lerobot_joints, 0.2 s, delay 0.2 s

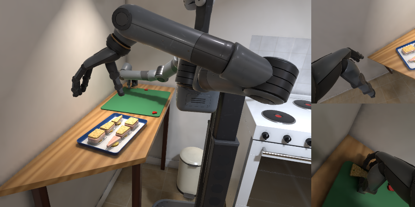R joints 26 47 -1 46 7 -81 91, 480 -722 8, -1 0 -100, -32 -95 0, 17, tips 17 23 107, 26 70 108, 6 44 75, -13 40 67. L joints 98 144 -78 128 -69 70 -172, 360 366 385, -1 0 -100, -100 0 1, 96, tips 17 13 122, 29 -106 123, 6 -107 125, -18 -107 121. Torso joints 731. Base. Camera 159 932 603, 6 -92 -40, -100 -9 5
{"right_j1.pos": 25.5, "right_j2.pos": 46.7, "right_j3.pos": -1.3, "right_j4.pos": 45.6, "right_j5.pos": 6.8, "right_j6.pos": -81.4, "right_j7.pos": 91.3, "right_grip.pos": 18, "right_thumb_x.pos": 17.3, "right_thumb_y.pos": 23.3, "right_thumb_z.pos": 107.2, "right_index_x.pos": 26.1, "right_index_y.pos": 69.5, "right_index_z.pos": 108.3, "right_middle_x.pos": 5.6, "right_middle_y.pos": 44.3, "right_middle_z.pos": 75.0, "right_ring_x.pos": -13.1, "right_ring_y.pos": 40.2, "right_ring_z.pos": 66.6, "left_j1.pos": 98.5, "left_j2.pos": 144.1, "left_j3.pos": -77.7, "left_j4.pos": 128.4, "left_j5.pos": -68.9, "left_j6.pos": 70.3, "left_j7.pos": -172.4, "left_grip.pos": 100, "left_thumb_x.pos": 16.9, "left_thumb_y.pos": 12.6, "left_thumb_z.pos": 122.0, "left_index_x.pos": 29.1, "left_index_y.pos": -106.0, "left_index_z.pos": 123.5, "left_middle_x.pos": 5.6, "left_middle_y.pos": -106.9, "left_middle_z.pos": 124.6, "left_ring_x.pos": -18.0, "left_ring_y.pos": -107.0, "left_ring_z.pos": 121.0, "t1.pos": 731.1, "forward.pos": 0.0, "left.pos": 0.0, "turn_left.pos": 0.0}

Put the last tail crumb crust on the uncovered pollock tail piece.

{"right_j1.pos": 25.9, "right_j2.pos": 46.6, "right_j3.pos": -1.6, "right_j4.pos": 44.8, "right_j5.pos": 6.9, "right_j6.pos": -81.0, "right_j7.pos": 91.3, "right_grip.pos": 11, "right_thumb_x.pos": 17.3, "right_thumb_y.pos": 28.4, "right_thumb_z.pos": 108.2, "right_index_x.pos": 26.0, "right_index_y.pos": 65.3, "right_index_z.pos": 109.4, "right_middle_x.pos": 5.6, "right_middle_y.pos": 44.3, "right_middle_z.pos": 75.1, "right_ring_x.pos": -13.1, "right_ring_y.pos": 40.2, "right_ring_z.pos": 66.1, "left_j1.pos": 98.4, "left_j2.pos": 143.9, "left_j3.pos": -77.5, "left_j4.pos": 128.4, "left_j5.pos": -69.0, "left_j6.pos": 70.3, "left_j7.pos": -172.1, "left_grip.pos": 100, "left_thumb_x.pos": 16.8, "left_thumb_y.pos": 12.6, "left_thumb_z.pos": 122.0, "left_index_x.pos": 29.1, "left_index_y.pos": -106.0, "left_index_z.pos": 123.5, "left_middle_x.pos": 5.6, "left_middle_y.pos": -106.9, "left_middle_z.pos": 124.6, "left_ring_x.pos": -18.0, "left_ring_y.pos": -107.0, "left_ring_z.pos": 121.0, "t1.pos": 730.9, "forward.pos": -0.1, "left.pos": 0.0, "turn_left.pos": 0.0}
